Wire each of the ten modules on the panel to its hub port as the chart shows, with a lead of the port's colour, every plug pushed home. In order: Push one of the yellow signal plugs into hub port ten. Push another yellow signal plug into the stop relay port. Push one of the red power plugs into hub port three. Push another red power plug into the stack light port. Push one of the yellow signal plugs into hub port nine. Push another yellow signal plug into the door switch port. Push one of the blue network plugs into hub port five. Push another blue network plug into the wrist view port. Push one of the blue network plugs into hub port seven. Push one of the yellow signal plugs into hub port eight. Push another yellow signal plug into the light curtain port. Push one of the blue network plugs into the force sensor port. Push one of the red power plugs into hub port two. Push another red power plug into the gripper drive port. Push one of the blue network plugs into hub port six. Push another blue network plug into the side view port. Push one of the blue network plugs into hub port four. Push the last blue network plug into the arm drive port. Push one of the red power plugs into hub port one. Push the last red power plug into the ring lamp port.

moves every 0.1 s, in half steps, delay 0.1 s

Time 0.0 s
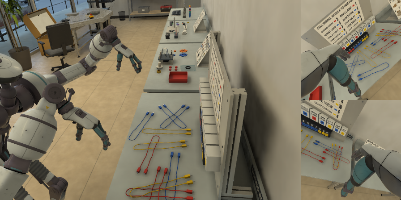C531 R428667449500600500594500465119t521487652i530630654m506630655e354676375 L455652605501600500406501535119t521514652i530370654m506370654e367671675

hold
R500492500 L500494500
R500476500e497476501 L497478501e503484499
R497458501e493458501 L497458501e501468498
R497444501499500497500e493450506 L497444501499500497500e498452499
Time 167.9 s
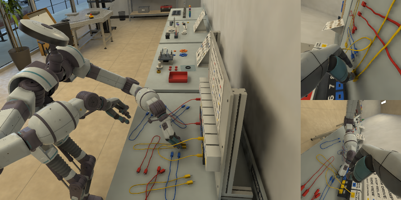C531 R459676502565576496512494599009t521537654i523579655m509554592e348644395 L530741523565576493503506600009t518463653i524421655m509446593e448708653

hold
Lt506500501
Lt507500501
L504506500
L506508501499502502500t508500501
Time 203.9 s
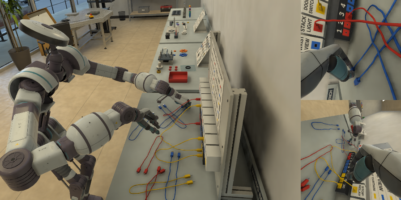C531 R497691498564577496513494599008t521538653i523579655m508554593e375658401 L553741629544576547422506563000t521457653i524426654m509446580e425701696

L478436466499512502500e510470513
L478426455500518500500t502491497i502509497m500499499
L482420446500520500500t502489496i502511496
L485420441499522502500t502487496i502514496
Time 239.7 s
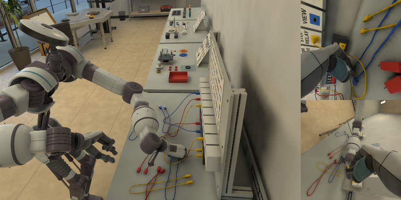C531 R451676435564576496513494599008t521538653i523579655m508554593e304628401 L527744504517577562402507518000t521456651i524425653m509446587e460685584

L499508502t501501501i500501500m500500496
L500500500500500500500t501502501i500500501m500499497
L502500501t501503501m500499500
Lt501501501i500501500m500500502
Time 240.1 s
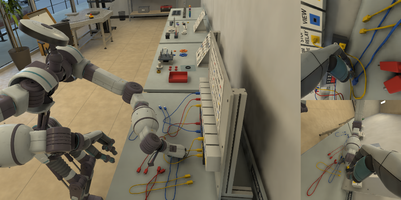C531 R451676435564576496513494599008t521538653i523579655m508554593e304628401 L526744503517577562402507518001t521456652i524423654m509446582e460685584

Li500502499m500500503
Lm500500503
hold
Li500501500
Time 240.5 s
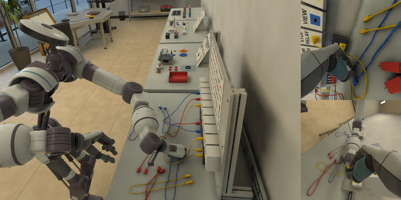C531 R451676435564576496513494599008t521538653i523579655m508554593e304628401 L527744503517577562402507518002t521457653i524424654m509445585e460685584

Lm500500501
Lt500501500m500500502
Li500501500m500500502
L501504503501500503500t501497499i501505499m500500502
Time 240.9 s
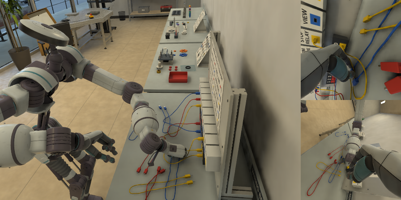C531 R451676435564576496513494599008t521538653i523579655m508554593e304628401 L527744503517577562402507518002t521457653i524424655m509445587e460685584

Lt501490497i502512496m500500499
Lt502482494i503519493m500500497
L499502502t502481494i503520493m500500496
Lm500500496
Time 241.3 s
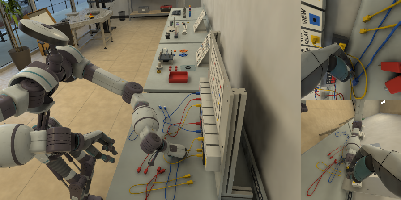C531 R451676435564576496513494599008t521538653i523579655m508554593e304628401 L527744504516577562402506518000t521455652i524426654m509445587e460685584

Lm500500496
Lt503481493m500500496
Lm500500497
Lm500499497
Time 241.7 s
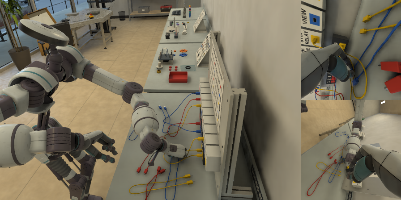C531 R451676435564576496513494599008t521538653i523579655m508554593e304628401 L526744504516577562402506518000t521455652i524426654m509445581e460685584

hold
hold
hold
L501502498
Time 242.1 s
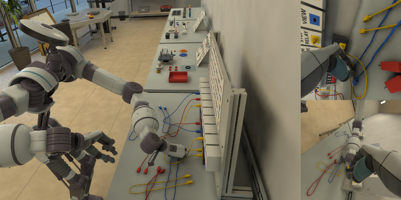C531 R451676435564576496513494599008t521538653i523579655m508554593e304628401 L526744504516577562402506518000t521455652i524426654m509444579e460685584

L500502496
L499498488
L497496481
L497486477
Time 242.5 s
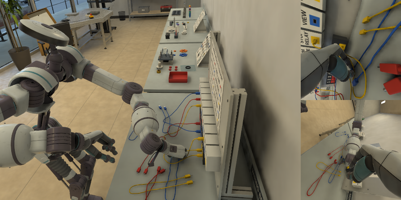C531 R451676435564576496513494599008t521538653i523579655m508554593e304628401 L526744502516577562402506518000t521455652i524426654m509444578e460685583

L497474477
L498460486500502500500
L498452495500504500500
L500450509500512500500
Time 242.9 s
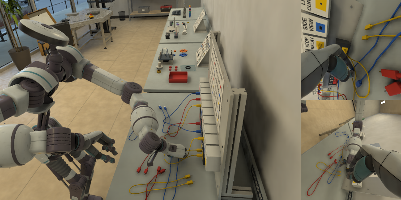C531 R451676435564576496513494599008t521538653i523579655m508554593e304628401 L526737498517576562402506519000t521455652i524426654m509444578e459683579

L500454524500524500500e531476564
L501464542500536500500e538478600
L502470554500546500500e536480626
L503478563501552503500e529484640
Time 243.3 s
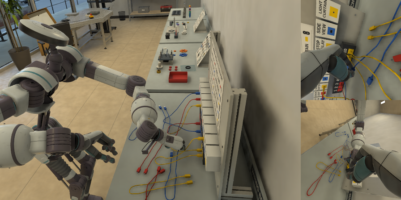C531 R451676435564576497512494599008t521538653i523579655m508554593e304628401 L526728503530576557408507539000t521455652i524426654m509444578e465678592

L505478563499556502500e522480648
L509486559499558502500e513480644
L515492550499558502500e504478633
L523500541498556504500e497478619
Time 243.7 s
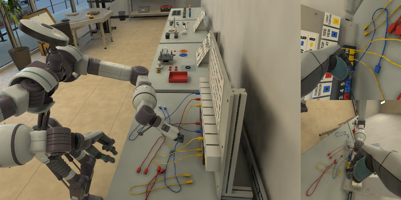C531 R451676435565576497512494599008t521538653i523579655m508554593e304628401 L528724515551576541432506573000t521455652i524426654m509444578e470674622

L530506535498556504500e491476608
L534508533499558502500e490472596
L536510532499560502500e490464585
L539512531498558504500e493452569
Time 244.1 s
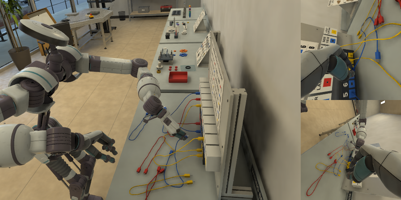C531 R451676435564576497512494599008t521538653i523579655m508554593e304628401 L535725521563576518468505595000t521455652i524426654m509444578e469668644

L540512529497556503500e498436549
L540518522497548503500
L540526518497536503500
L539528511498522504500
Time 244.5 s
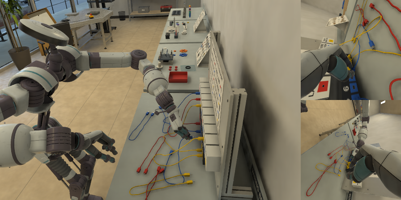C531 R451676435564576496513494599008t521538653i523579655m508554593e304628401 L543728525565576493505505600000t521454652i524426654m509444578e468656655

L533530504499512502500
L524524500
L513516499t502484495i503517495
L505506502t501491497i501510497
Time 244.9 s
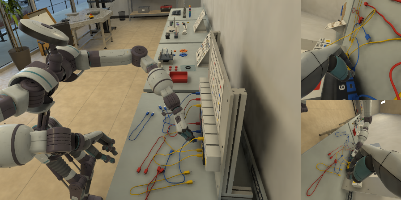C531 R451676435564576496513494599008t521538653i523579655m508554593e304628401 L549733526563577488513506599000t522450651i525432653m509444578e471648650

Lt500498500i500502500
L500502500t501495499i501505498
L500500500t500505502i499496502m499501515
Lt500502502i500498502
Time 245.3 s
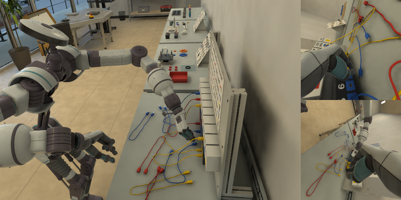C531 R451676435564576496513494599008t521538653i523579655m508554593e304628401 L549734526563577488512506599000t522449651i525433653m509445579e471648649

Lt500501502
L500500500t500498501i500503501
Lt500497500i500504500
L496500498t500505500i499498500
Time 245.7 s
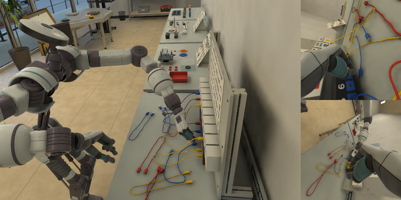C531 R451676435564576496513494599008t521538653i523579655m508554593e304628401 L549734526563577488512506599000t521450653i525431656m508445593e471648649

L489498500500494500500t500509500i499491500
L482494501500488500500t500512500i499489500
L480486504500476500500t500508500
L481476503500466500500
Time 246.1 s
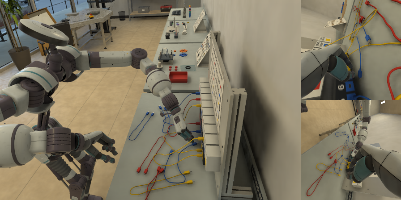C531 R451676435564576496513494599008t521538653i523579655m508554593e304628401 L547733526563577492506505600006t521460653i524423655m508445593e470653652

L489476500501458498500
L501478498499452497500
L513488495499452497500
L522496495501456498500e506530452
